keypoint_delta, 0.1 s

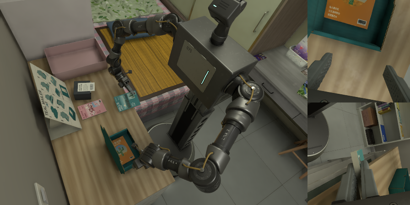R 3 1179 890, 66 44 -61, 23 -89 -39, 9. L 81 1091 350, -11 98 17, 83 -1 56, 84. Base. Camera 1227, 11 82 57, 99 -14 0

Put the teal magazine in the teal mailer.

R496469491502492496498507503 B500500500
